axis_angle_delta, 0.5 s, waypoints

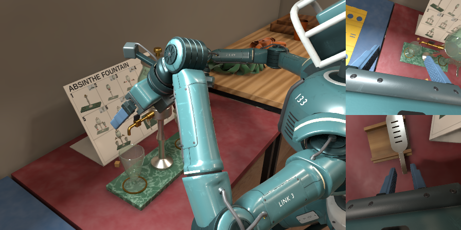R 520 -324 48, -3 47 -88, 100 6 -1, 32. L 462 314 359, 64 -16 -75, -22 -98 2, 102. Base. Camera 144 844 709, 34 -79 -51, -92 -38 -1

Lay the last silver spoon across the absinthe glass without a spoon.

right position: 0.0 1.4 -2.9; rotation: 0.38 -0.92 0.00 0.5
left position: 0.0 0.0 0.0
base: 0.0 0.0 0.0
